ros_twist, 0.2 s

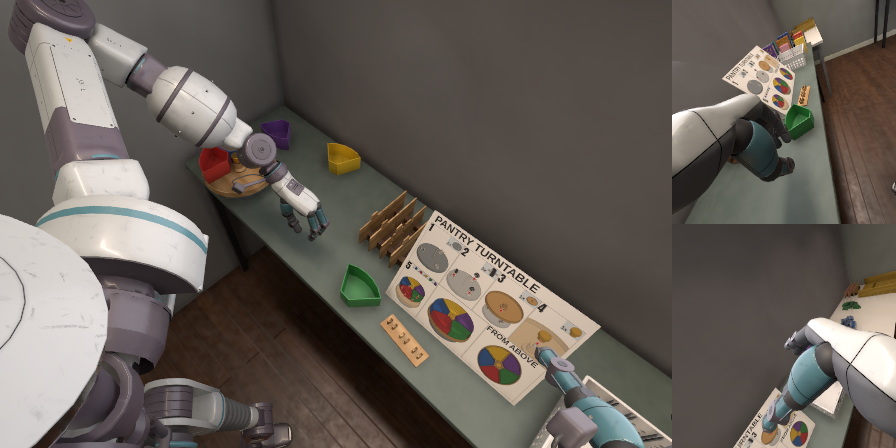R 610 -45 586, 41 74 -54, 88 -48 1, 119, tips 21 -14 152, 30 130 154, 6 130 154. L 264 481 161, 5 -14 -99, -87 48 -11, 27, tips 21 -34 153, 33 -81 155, 9 -82 154. Base. Camera 303 -108 1024, 4 57 -82, 100 -9 -1

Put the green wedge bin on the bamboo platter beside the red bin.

right_twist: {linear: {x: 0.000, y: 0.000, z: 0.000}, angular: {x: 0.00, y: 0.00, z: 0.00}}
right_gripper: {position: 0.119}
right_thumb: {thumb_x: 0.000, thumb_y: 0.000, thumb_z: 0.000}
right_index: {index_x: 0.000, index_y: 0.000, index_z: 0.000}
right_middle: {middle_x: 0.000, middle_y: 0.000, middle_z: 0.000}
left_twist: {linear: {x: 0.146, y: -0.164, z: -0.042}, angular: {x: -0.21, y: 0.04, z: 0.15}}
left_gripper: {position: 0.027}
left_thumb: {thumb_x: 0.000, thumb_y: 0.000, thumb_z: 0.000}
left_index: {index_x: 0.000, index_y: 0.000, index_z: 0.000}
left_middle: {middle_x: 0.000, middle_y: 0.000, middle_z: 0.000}
cmd_vel: {linear: {x: 0.000, y: 0.000}, angular: {z: 0.00}}
